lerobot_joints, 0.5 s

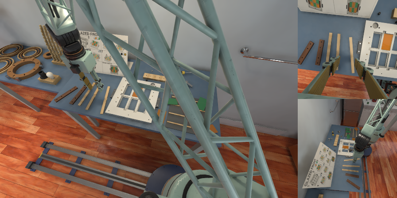R joints -58 40 99 0 41 58, 447 674 995, 0 0 -100, 0 -100 0, 64. Torso joints 164. Base. Camera 49 228 1581, 55 13 -82, 24 -97 0
{"j1.pos": -58.2, "j2.pos": 39.9, "j3.pos": 99.4, "j4.pos": -0.1, "j5.pos": 40.7, "j6.pos": 58.3, "grip.pos": 37, "t1.pos": 163.5, "forward.pos": 0.0, "left.pos": 0.0, "turn_left.pos": 0.0}

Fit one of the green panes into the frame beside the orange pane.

{"j1.pos": -58.2, "j2.pos": 39.9, "j3.pos": 99.6, "j4.pos": 0.0, "j5.pos": 40.4, "j6.pos": 58.2, "grip.pos": 37, "t1.pos": 163.5, "forward.pos": 0.1, "left.pos": -117.0, "turn_left.pos": 0.1}
